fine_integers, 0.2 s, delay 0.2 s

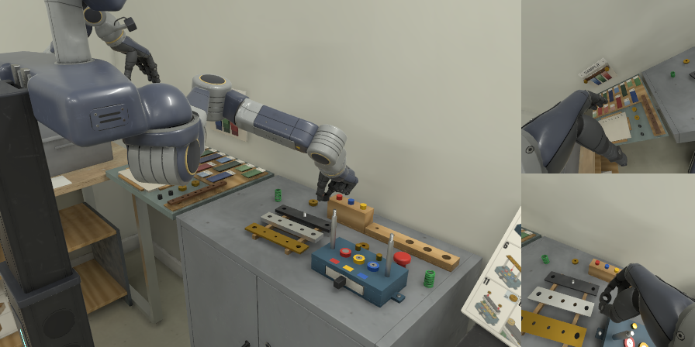R 522 -206 1062, 0 37 -93, 100 1 1, 8, tips 15 30 124, 15 63 125, 7 44 63, -10 42 56, -22 41 51. L 322 331 1302, 0 -1 -100, -97 -26 0, 96, tips 15 12 123, 21 -106 124, 4 -106 125, -13 -107 122, -28 -104 102. Base. Camera -254 -840 1555, 60 69 -40, 74 -67 -2
52188,-20611,106164,-20018,-20305,-3922,797,1532,3040,12423,1525,6266,12512,665,4408,6274,-986,4220,5638,-2182,4125,5111,32247,33073,130236,24894,-19046,40,9600,1503,1200,12308,2110,-10567,12423,399,-10620,12530,-1254,-10691,12154,-2814,-10437,10222,0,0,0

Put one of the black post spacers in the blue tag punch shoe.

48651,-26273,107989,-19976,-20279,-3867,0,1628,4460,12020,1712,4980,12117,658,4411,6268,-1004,4172,5671,-2147,4127,5101,32250,33069,130268,24899,-19047,46,9600,1501,1200,12308,2111,-10567,12423,399,-10620,12530,-1255,-10691,12154,-2815,-10436,10223,-3,-9,2
